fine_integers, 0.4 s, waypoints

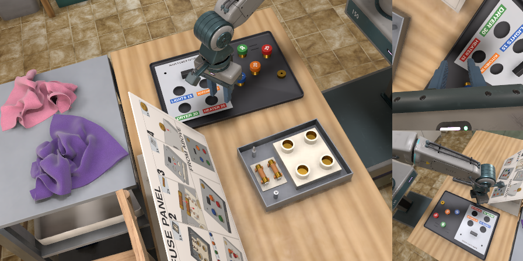R 694 110 105, 0 0 -100, 56 -83 0, 34. Camera 906 787 999, -10 -55 -83, -93 34 -11
69414,10993,10512,-29975,-9242,11,3414

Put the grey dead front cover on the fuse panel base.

72258,-886,8473,-31309,-1592,-6,3414
